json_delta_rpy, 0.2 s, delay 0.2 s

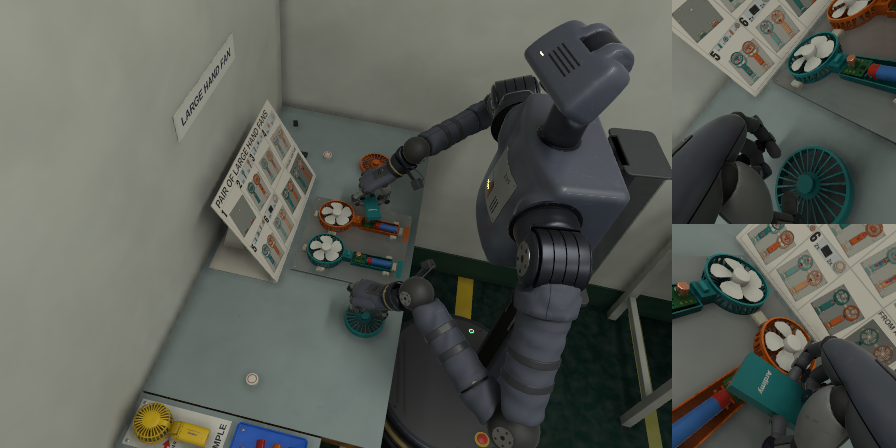R 360 -246 54, 3 0 -100, 97 24 3, 22, tips 17 21 107, 17 71 108, 6 45 63, -10 43 56, -22 41 51. L 355 105 62, 3 -2 -100, -86 50 -4, 23, tips 17 -20 107, 16 -74 108, 7 -44 74, -10 -40 66, -22 -39 60. Base. Camera 439 779 1169, 1 -64 -76, -100 -8 6

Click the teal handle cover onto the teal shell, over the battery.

{"right": {"position": {"x": -2.0, "y": 21.8, "z": 0.5}, "rotation": {"roll": -0.4, "pitch": -0.2, "yaw": 8.5}, "grip": 0.07}}
